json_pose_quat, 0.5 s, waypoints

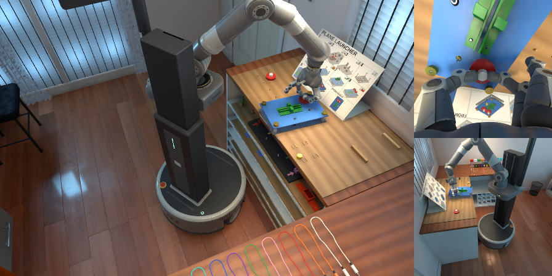R 403 -417 888, 0 2 -100, 25 97 2, 15, tips 0 -21 157, 30 97 175, 0 17 160, -30 107 171. Base. Camera -793 -794 1955, 49 44 -76, 62 -78 -5
{"arm": {"position": [0.403, -0.417, 0.888], "rotation": [0.001, -0.128, -0.992, -0.012], "gripper": 0.015, "thumb": [0.000, -0.021, 0.157], "index": [0.030, 0.097, 0.175], "middle": [0.000, 0.017, 0.160], "ring": [-0.030, 0.107, 0.171]}, "base": [0.000, 0.000, 0.000]}

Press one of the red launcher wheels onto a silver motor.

{"arm": {"position": [0.404, -0.417, 0.879], "rotation": [0.001, -0.127, -0.992, -0.012], "gripper": 0.000, "thumb": [0.000, -0.006, 0.149], "index": [0.030, 0.094, 0.176], "middle": [0.000, -0.010, 0.142], "ring": [-0.030, 0.102, 0.173]}}
